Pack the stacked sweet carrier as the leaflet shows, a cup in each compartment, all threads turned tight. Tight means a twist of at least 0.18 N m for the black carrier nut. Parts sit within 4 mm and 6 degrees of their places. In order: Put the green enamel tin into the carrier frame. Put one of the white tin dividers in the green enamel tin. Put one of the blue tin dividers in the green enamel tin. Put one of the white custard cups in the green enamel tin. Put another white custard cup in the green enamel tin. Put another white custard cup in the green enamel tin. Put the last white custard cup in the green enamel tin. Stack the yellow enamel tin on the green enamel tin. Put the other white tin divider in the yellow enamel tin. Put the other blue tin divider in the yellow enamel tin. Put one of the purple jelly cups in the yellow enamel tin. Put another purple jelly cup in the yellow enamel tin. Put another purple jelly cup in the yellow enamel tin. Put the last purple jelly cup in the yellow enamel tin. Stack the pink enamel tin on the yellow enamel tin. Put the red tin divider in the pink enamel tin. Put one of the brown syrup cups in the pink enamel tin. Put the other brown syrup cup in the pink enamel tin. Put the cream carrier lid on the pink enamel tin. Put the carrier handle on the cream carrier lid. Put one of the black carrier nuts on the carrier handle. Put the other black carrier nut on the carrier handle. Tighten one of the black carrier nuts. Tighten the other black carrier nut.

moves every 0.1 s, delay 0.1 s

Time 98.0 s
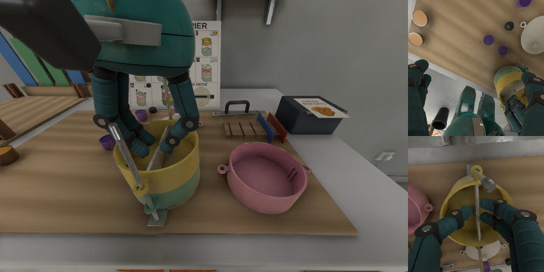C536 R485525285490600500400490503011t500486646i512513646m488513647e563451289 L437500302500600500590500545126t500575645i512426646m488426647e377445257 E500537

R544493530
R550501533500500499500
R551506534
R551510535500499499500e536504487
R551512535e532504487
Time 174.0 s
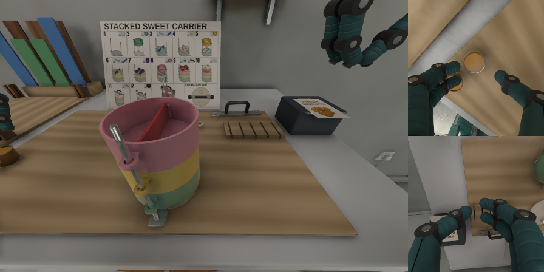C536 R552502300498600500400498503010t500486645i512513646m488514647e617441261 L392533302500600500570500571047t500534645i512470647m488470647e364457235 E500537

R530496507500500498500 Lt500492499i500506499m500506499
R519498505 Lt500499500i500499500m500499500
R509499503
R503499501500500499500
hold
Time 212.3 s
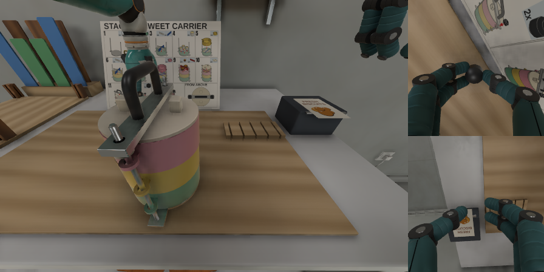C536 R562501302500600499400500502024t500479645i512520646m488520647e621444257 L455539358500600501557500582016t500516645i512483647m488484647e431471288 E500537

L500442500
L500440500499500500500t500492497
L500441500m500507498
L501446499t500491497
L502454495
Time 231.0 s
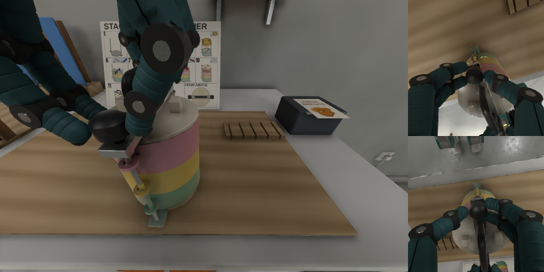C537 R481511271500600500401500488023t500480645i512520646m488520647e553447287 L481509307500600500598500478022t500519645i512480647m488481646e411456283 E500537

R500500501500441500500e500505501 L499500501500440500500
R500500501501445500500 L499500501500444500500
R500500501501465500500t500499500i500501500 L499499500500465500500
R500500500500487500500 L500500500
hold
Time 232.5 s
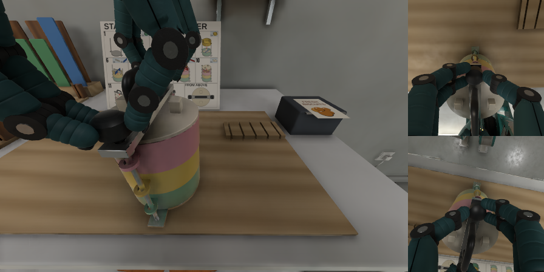C536 R483510272500600500401500488016t500483644i512515645m488518646e555445288 L483509308500600500598500479016t500517644i512485645m488482646e413455284 E500537

R499500499500555500500t500512496i500493498m500489497 L500499499500556500500
R499499500500535500500t500509496i500495498m500490497 L500499499500535500500t500491497
R500499500500513500500t500508497m500491497 Li500505499
R500500500t500507497i500496499 Li500504499
Rm500492498 Lt500492497m500507498
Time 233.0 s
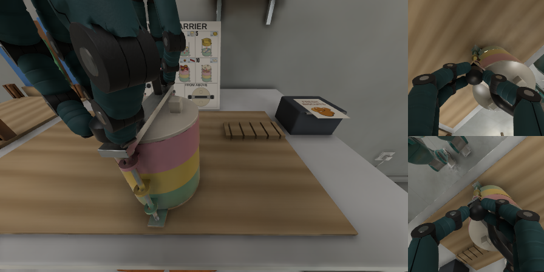C536 R483510271500600500419500559016t500484644i512515645m488518646e555442287 L483508307500600500557500418015t500517644i512485645m488483646e413456284 E500537

hold
Rt500507498i500497499m500493498 Lt500493498i500503499
R500500500500507500500t500503499i500498500m500496499 L500500500500508500500t500497499i500502499m500503499
R499500500500521500500t500501500i500499500m500500499 L500500500500521500500t500499500i500501500m500501500
R500500500500509500500t500499500i500502500m500501500 L500500500500509500500t500501500i500498500m500498500
R501500500500475500500t500498500m500502500 L500500501500475499500t500502500i500497500m500497500
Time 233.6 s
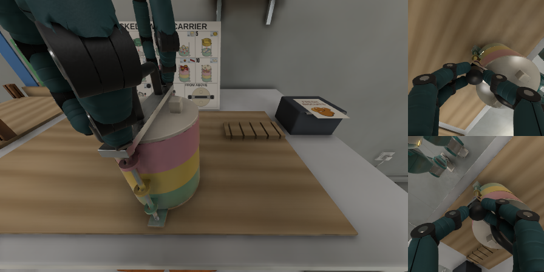C536 R483510271500600500428500570018t500482645i512516646m488519646e554441287 L483508307500600500544501410017t500518645i512485646m488482646e413457284 E500537

R501500500500450500500e501506502 L500500501500450500500m500498500
R501500500500442500500 L500500501500442500500e500494500
R501500501500441500500 L500500501500441500500m500501500
R501499501500440500500 L499499501500441500500i500499500m500501500
R501500501500440499500i500501500 L499500501500440500500t500501500i500499500
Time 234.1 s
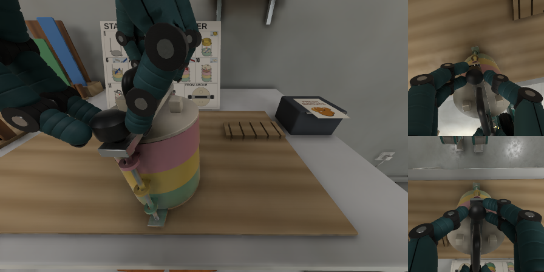C536 R483510272500600500401500485021t500481645i512517646m488520646e555445288 L483508308500600500598500481021t500519645i512482646m488480646e413455284 E500537

R500500501501441500500e500505501 L499500501500440500500i500499500
R500500501501454500500 L499500501500454500500
R500500501500478500500 L499500500500478500500
L500500500
Rm500499500
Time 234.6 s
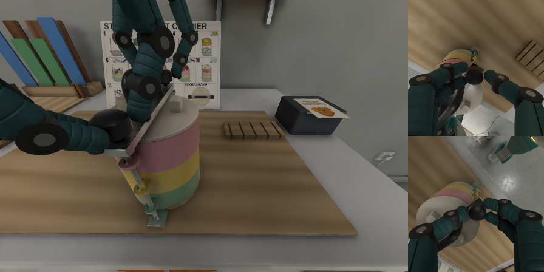C536 R483510272500600500438500421022t500481645i512518646m488520647e555448288 L483508308500600500584500554022t500520645i512481646m488480646e413454284 E500537

R500500500500500500500 Lt500501500i500499500m500499500
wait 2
R500500500500486500500t500501500m500498500 L500500500500486500500m500501500
R500500500500478500500t500508498i500495499m500493498 L499500500500478500500t500493498i500504499m500506499
R500500500500506500500t500513495i500491497m500489496 L500500500500506500500t500497500i500502500m500503500
R500500499500540500500t500509496i500494498m500492497 L501500499500540500500t500497501i500503501m500503501
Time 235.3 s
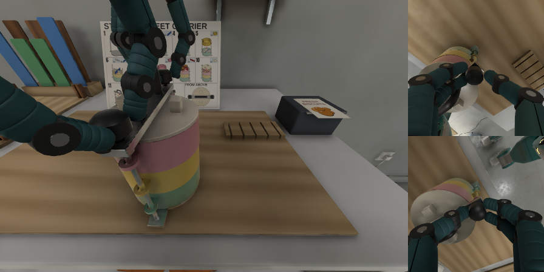C536 R483510272500600500451500413018t500482645i512517645m488519646e555449288 L483508308500600500575500566020t500519645i512481646m488481646e413454284 E500537

R500500499500556500500t500509497i500495499m500491497e499490498 L501500499500556500500t500495498i500503499m500505498
R500499499500559500500t500510496i500494499m500490497 L501500500500559500500t500485493i500510496m500512495
R500499499500560500500t500512496m500489497 L501500500500560500500t500483492i500511495m500513494
R499500499500560500500t500511496i500494498 L501500500500560500500t500491496i500505498m500508497
R499500499500559500500 L500499499500559499500t500491496m500508497
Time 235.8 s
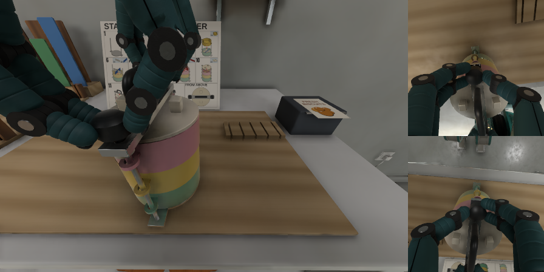C536 R483510272500600500400500499016t500483644i512515645m488518646e555445288 L483509308500600500595500468015t500516644i512485645m488483646e413455284 E500537

R499500499500555500500t500509496i500495498m500490497e498489498 L500499499500555499500t500489496i500506499m500510497
R499500500500535500500t500509497i500496499m500491497 L500499500500535500500t500488495i500507498m500511496
R500499500500513500500t500508497 Lt500487495
Ri500497499 Lt500486494i500509497m500512496
Rm500492498 Li500508497
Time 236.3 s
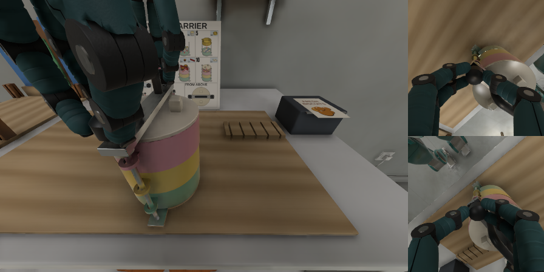C536 R483510271500600500419500559017t500483645i512515646m488518646e554441287 L483508307500600500557500418015t500516644i512485645m488483646e413457284 E500537

R500500500499502500500t500506498i500498499m500494498 L501499500500502500500t500490496i500506498m500509497
R500500500499513500500t500502500i500499500m500498500 L501499500500514500500t500497499i500502499m500503499
R500500500500520500500t500499500i500501500m500501500 L501499500500520499500t500501500i500499500m500499500
R501500500500494500500t500498500i500502500m500502500 L501499500500494499500t500502500i500498500m500498500e499496499
R501500500500460500500i500502500 L501499501500460500500
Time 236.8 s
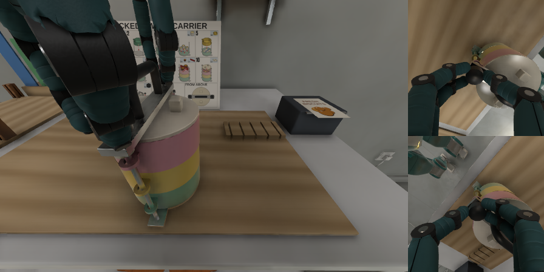C536 R483510271500600500429500571019t500482645i512516646m488520647e554441287 L483508307500600500544500410017t500518645i512484645m488482646e413457284 E500537

R502500501500444500500 L500500502500444500500i500499500
R502500501500441500500e501508502 L499501501500441500500
R501500501500440500500 L499501501500441500500
R501500501501440500500m500499500 L499500501500441500500
R500500501501441500500 L499500501500441500500
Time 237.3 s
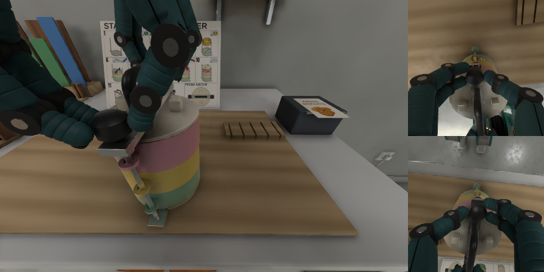C536 R483510272500600499403500474022t500481645i512518646m488521647e555445288 L483508308500600500600500492020t500519645i512483645m488481646e413455284 E500537

R500500501500445499500e499505500 L499500501500445500500
R500500501500465499500t500499500i500501500 L499500500500465500500
L500499500500487500500
hold
hold
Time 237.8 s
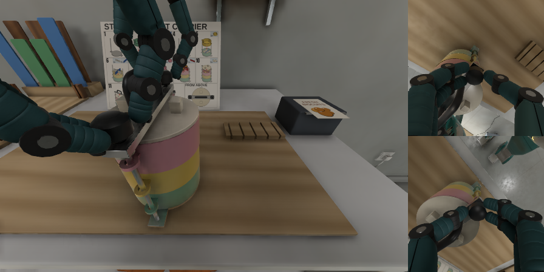C536 R483510272501600500438500421022t500480645i512518646m488520647e555448288 L483509308500600500584500554020t500519645i512483645m488480646e413454284 E500537

R500500500500486500500t500503501i500498501m500496500 L500500500500487500500t500498501i500501501m500503500
R500500500500478500500t500505499i500497500m500495499 L499500500500479500500t500497499i500501500
R500500500500506500500t500513495i500491497m500489496 L500500500500506500500t500491497i500506499m500507498
R500500499500540500500i500491496 L501500499500540500500t500491496i500506498m500507497
R500500499500556500500t500510496i500493498m500490497e500491499 L501500499500556500500t500491497i500506498m500508497
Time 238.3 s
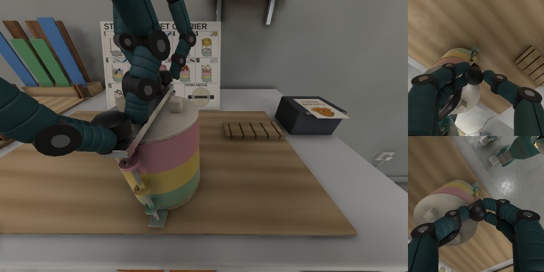C536 R483510272501600500438500422017t500483645i512515646m488518646e555449288 L483509308500600500585500553017t500517644i512484646m488482646e413454284 E500537

R499499499500559501500t500509497i500495499 L501500499500559500500t500490497i500506498m500508498
R499499499500560500500 L501500499500559500500t500489496i500507498m500509498
R499499499500560500500t500510496i500494498m500489496 L501499499500559500500
R499500500500560500500t500507497i500496498m500491497e499489498 L500500499500560500500m500509497
R499500500500555500500t500507498i500497499m500492498 L500500499500556500500t500491497i500506498m500508497
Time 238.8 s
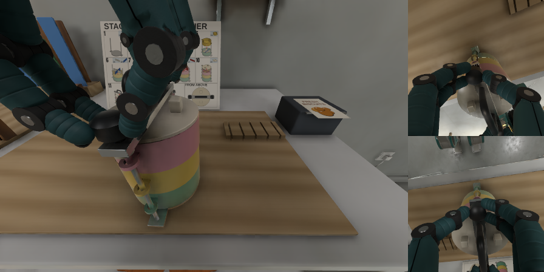C536 R483510271500600500402500521016t500483645i512515646m488518646e555445288 L483508308500600500586500448015t500517644i512485645m488483646e413456284 E500537

R499500500500535500500 L500500499500535500500t500492497i500505498
Rt500506498 Li500504499m500507498
Rm500493498 Lt500493498m500506498
R501500500500500500500i500498500
Rt500505498 Li500504499
R501500500500502500500t500504499i500499500m500495499 L500500500500502500500t500495498i500503499m500504499
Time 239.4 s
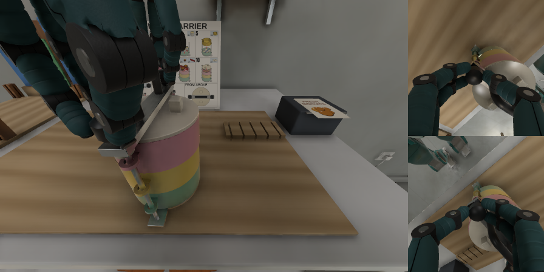C536 R483510271500600500419500559017t500483645i512515646m488518647e554442287 L483508307500600500557500418016t500517645i512485646m488483646e413457284 E500537

R500500501500514500500t500501500m500498500 L500500500500514500500t500498500i500501500m500502500
R500500501500520500500t500499500i500500499m500501500 L500500500500520500500t500501500i500499500m500499500
R501500500500493500500t500498500i500502500m500502500 L500500500500494500500t500502500i500498500m500498500e500496499
R502500500500460500500t500498500i500503500m500502500 L500500501500460500500i500498500m500498500
R502500501500444500500t500498500 L500500502500444500500t500501500i500498500
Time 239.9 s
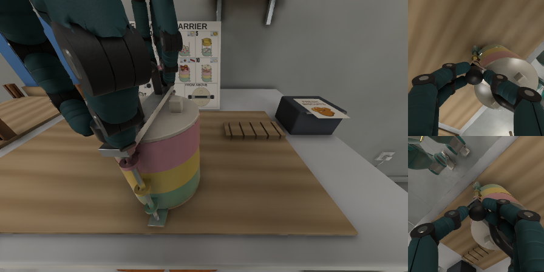C536 R483510271500600500419500558021t500481645i512517646m488520647e555442287 L484508308500600500557500418019t500519645i512484646m488480647e413456284 E500537

R501500501500441500500e500507502 L499501501500441500500
R500500501500441500500 L499500501500441500500
R500500501501441500500 L499499501500441500500t500501500i500499500
R500500501501441500500 L499499501500440500500
R500500501500445499500t500499500i500501500m500500499 L499500501500444500500e499494499
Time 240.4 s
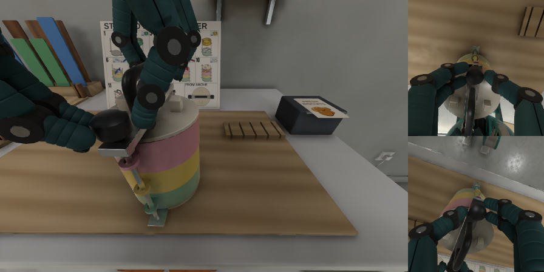C536 R483510272500600500412500453023t500479645i512519646m488521647e555446288 L483508308500600500599500514022t500520645i512482646m488480647e413455284 E500537

R500500501500465499500i500502500 L500500501500466500500t500501500i500499500
L500500500500488500500i500498500
R500500500500498500500 Lt500501500
Lt500501500
hold
R500500500500498500500t500504500i500497500m500496500 L500500500500498500500t500496500i500503500m500504500
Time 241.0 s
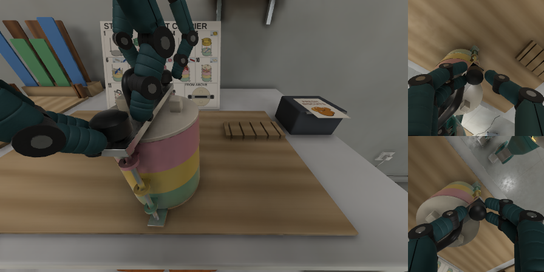C536 R483510272500600500438500421025t500478645i512520646m488521646e555448288 L483508308500600500584500554024t500521645i512480646m488480647e413453284 E500537

R500500500500486500500i500496500 L500500500500486500500
R500500500500480500500t500502500i500499500m500499500 L499500500500480500500i500504500
R500500500500507500500t500505498i500497499m500497499e500497499 L500500500500507500500t500498499i500501500m500503499
R500500499500540500500t500509496i500495498m500494498 L501500500500540500500t500493497i500504498m500507497
R500500498500556500500t500506498i500496499m500495499 L501500499500556500500t500490496i500506498m500508497
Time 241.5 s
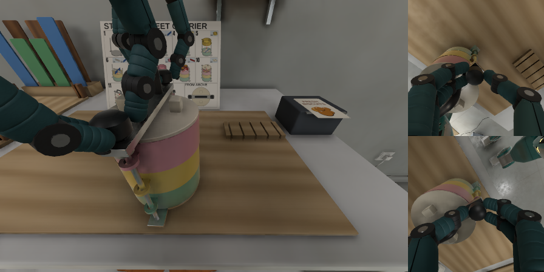C536 R483510272500600500438500422019t500482645i512517646m488519646e555448288 L483508308500600500585500553019t500519645i512483646m488482647e413454284 E500537

R500500498500559500500t500507498i500495499m500493498e500491499 L501500499500559500500t500494498i500503499m500505498
R499500498500559500500t500508498i500495499m500493498 L501499499500559500500t500493497i500503499m500506498
R499500499500560500500t500510496i500494498m500492497 L501499499500559500500
R499500499500560501500t500511496i500493498m500491497 L500500499500560500500t500492498i500505499m500508498
R499500499500555501500t500512496i500492498m500490497e500490498 L500500499500556499500
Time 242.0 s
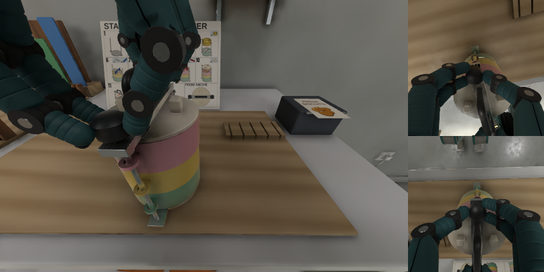C536 R483510271501600500402501521017t500483645i512516646m488518646e555444288 L483509308500600500586500448016t500517644i512484645m488483646e413456284 E500537

R499500500500534500500t500512495i500492497 L500499500500535499500
R499500500500513500500
R500500500t500511496i500494498m500491497 Lt500494498i500503499m500506498
Rt500510496 L501500500500500500500t500495498i500502499m500505498
R500500500500502500500t500507498i500496499m500493498 L500500500500502500500t500496499m500504499
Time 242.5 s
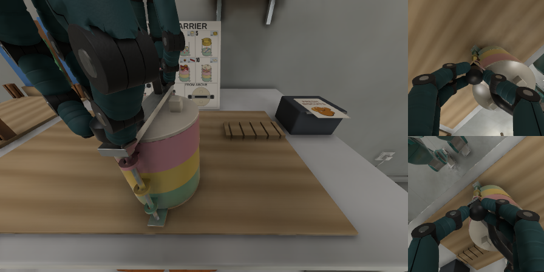C536 R483510271500600500419500559016t500483645i512515646m488518646e554442287 L483508307500600500557500418016t500517645i512484646m488483647e413456284 E500537

R499500500500513500500t500502499i500498499m500498499 L500500500500514500500t500499500i500501500m500502500
R499500500500520500500t500499500i500501500m500501500 L500500500500520500500t500501500i500499500m500499500
R500500500500494500500t500498500i500502500m500502500 L500500500500493500500t500502500i500498500m500498500
R501500500500460500500t500498500i500502500m500502500 L501500501500460500500t500503500i500497500m500497500
R502500501500443500500 L500500502500444500500
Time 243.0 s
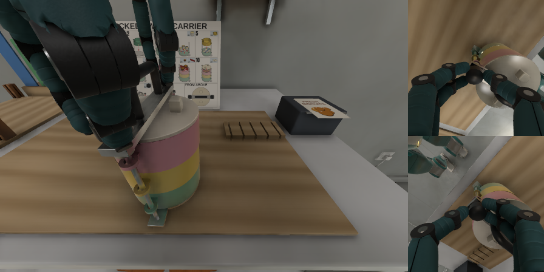C536 R483510271500600500425500566020t500481645i512517646m488519646e554442287 L483508307500600500550500413019t500519646i512483646m488482647e413457284 E500537

R502500501500441500500e502507501 L500500502500441500500
R501500501500441500500 L499500501500441500500
R501500501500441499500 L499500500500441500500e500493499
R500500501500441499500i500501500 L499501501500441500500
R500500501500444500500 L499500501500445500500t500501500
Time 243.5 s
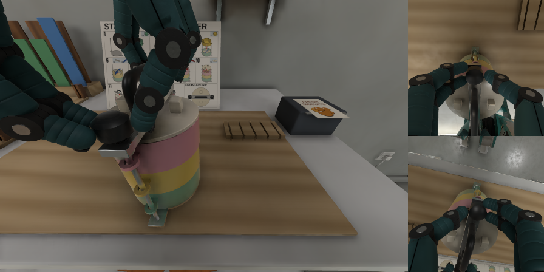C536 R483510272500600500407500464022t500480645i512518646m488520646e555447288 L483509308500600500600500503023t500521646i512481646m488480647e413455284 E500537

R500500501500465500500t500499500 L499500500499465500500i500499501
R500500500500488500500i500501500 L500500500500487500500
Ri500502500
Rt500499500
R500500500500498500500t500504500i500497500m500496500 L500500500500498500500t500495500i500504500m500505500
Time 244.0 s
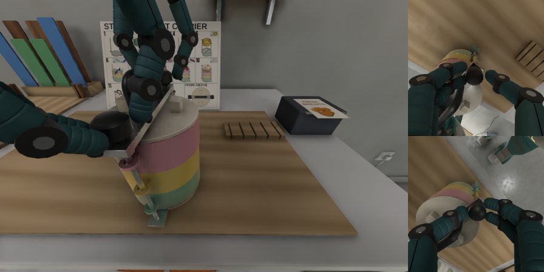C536 R483510272500600500438500421024t500479645i512519646m488521646e555449288 L483509308500600500584500554025t500522646i512480647m488479647e413454284 E500537

R500500501500486500500t500503499i500498500m500497499 L500500500500487500500t500494498i500505498m500505498
R500500501500480500500t500512496i500492498m500491497 L499500500500481500500t500497500i500504500m500504500
R500500500500507500500t500516493i500489496m500488495e500496500 L500500500500507500500t500496499i500503499m500504499
R500500499500540500500t500509497i500494498m500493498 L501499500500540500500t500493498i500505499m500506498
R500499498500556500500t500506498i500497499m500493498 L502500499500556500500t500491496i500506497m500508497
